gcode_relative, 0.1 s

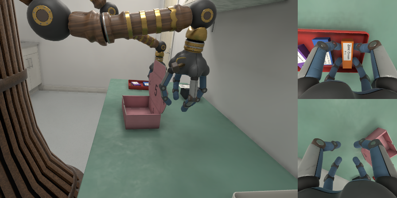R 690 -278 1043, -3 10 -99, -8 99 11, 64, tips 0 -42 179, 41 0 179, 0 41 179, -42 0 179. L 741 459 886, 0 0 -100, 68 73 0, 56, tips 0 38 179, 37 0 179, 0 -38 179, -37 0 179. Base. Camera 483 -849 1266, 15 92 -36, 99 -12 9

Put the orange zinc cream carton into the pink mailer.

T1 G91 G1 X0.0 Y0.0 Z0.0 A0.0 B0.0 C0.0 S63.9
T2 G91 G1 X0.0 Y0.0 Z0.0 A0.0 B0.0 C0.0 S50.7
